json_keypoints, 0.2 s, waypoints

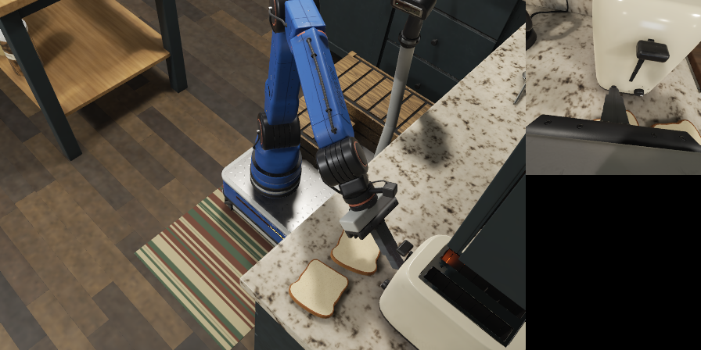R 590 588 39, 0 72 -69, 100 1 0, 0. Camera 1156 701 1042, -42 -40 -81, -71 70 2
{"arm": {"points": [591.0, 501.9, 122.1, 580.5, 588.3, 39.0, 600.5, 588.5, 39.0]}}

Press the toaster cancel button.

{"arm": {"points": [590.8, 501.7, 121.1, 580.2, 588.4, 38.2, 600.2, 588.5, 38.2]}}
